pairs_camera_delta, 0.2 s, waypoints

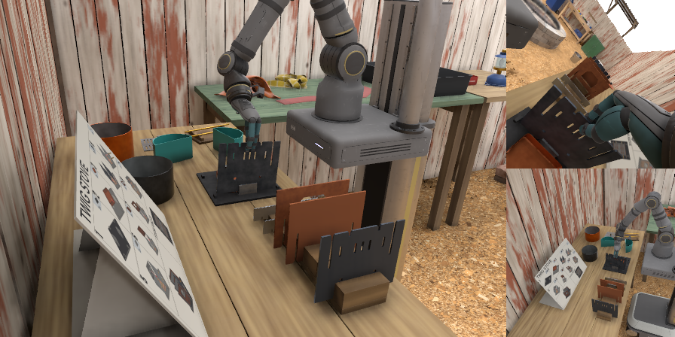R -6 -55 1012, -3 97 23, 38 22 -90, 0, tips 13 32 104, 18 41 105, 3 42 105. Base. Camera 497, 3 -91 -41

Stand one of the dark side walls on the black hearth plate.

position x=+1 y=+2 z=+1 rotation rx=+0.3 ry=+0.6 rz=-1.4 thumb thumb_x=+5 thumb_y=+34 thumb_z=-20 index index_x=-3 index_y=-23 index_z=-13 middle middle_x=+1 middle_y=-12 middle_z=-7 | base forward=+0 left=+0 turn_left=+0.0
